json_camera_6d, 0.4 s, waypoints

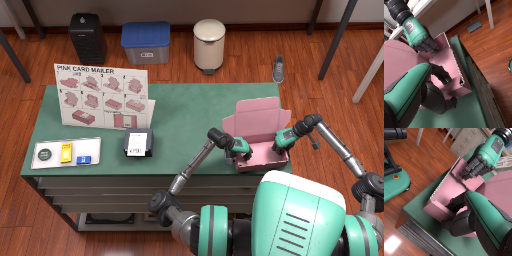R 398 104 1558, 8 53 84, -98 19 -3, 4, tips 16 35 124, 23 54 123, 5 53 122, -10 44 56, -22 41 51. L 203 134 1527, 0 55 83, -97 19 -13, 39, tips 16 -22 124, 23 -76 125, 7 -77 125, -10 -40 64, -22 -39 58. Base. Camera 2237, -2 -55 -83
{"right": {"position": [0.398, 0.104, 1.558], "rotation": [0.181, 0.824, -0.537, -0.981, 0.193, -0.033], "gripper": 0.004, "thumb": [0.016, 0.035, 0.124], "index": [0.023, 0.054, 0.123], "middle": [0.005, 0.053, 0.122], "ring": [-0.010, 0.044, 0.056], "little": [-0.022, 0.041, 0.051]}, "left": {"position": [0.203, 0.134, 1.527], "rotation": [0.229, 0.812, -0.537, -0.973, 0.191, -0.127], "gripper": 0.039, "thumb": [0.016, -0.022, 0.124], "index": [0.023, -0.076, 0.125], "middle": [0.007, -0.077, 0.125], "ring": [-0.010, -0.040, 0.064], "little": [-0.022, -0.039, 0.058]}, "base": [0.000, 0.000, 0.000]}

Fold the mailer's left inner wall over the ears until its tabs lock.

{"right": {"position": [0.401, 0.111, 1.566], "rotation": [0.168, 0.817, -0.552, -0.984, 0.175, -0.040], "gripper": 0.000, "thumb": [0.019, 0.065, 0.111], "index": [0.021, 0.046, 0.120], "middle": [0.005, 0.047, 0.119], "ring": [-0.010, 0.044, 0.056], "little": [-0.022, 0.041, 0.051]}, "left": {"position": [0.198, 0.132, 1.536], "rotation": [0.167, 0.822, -0.545, -0.965, 0.023, -0.261], "gripper": 0.037, "thumb": [0.016, -0.024, 0.123], "index": [0.023, -0.075, 0.125], "middle": [0.006, -0.077, 0.125], "ring": [-0.010, -0.040, 0.062], "little": [-0.021, -0.040, 0.057]}, "base": [0.000, 0.000, 0.000]}
